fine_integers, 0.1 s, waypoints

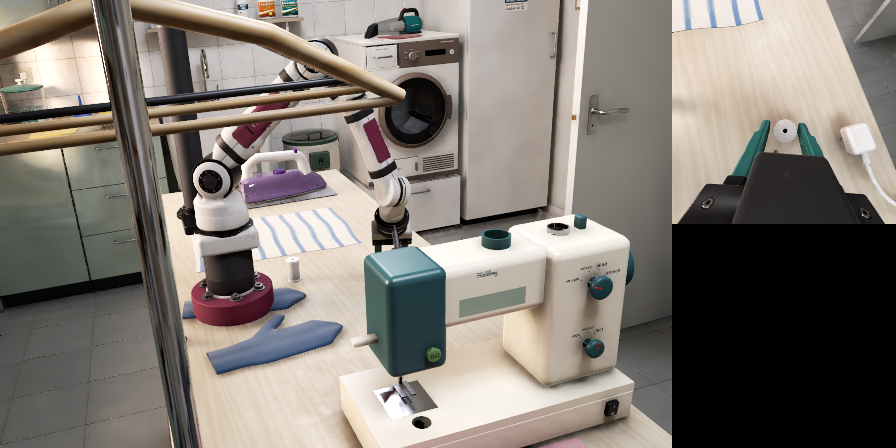R 347 -31 940, 16 47 -87, 95 -32 0, 40. Camera -126 -1206 1527, 27 89 -36, 95 -31 -6
34713,-3055,94031,-22567,-16122,-6030,4048

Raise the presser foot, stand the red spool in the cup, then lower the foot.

34713,-3131,94088,-22604,-16128,-6096,48
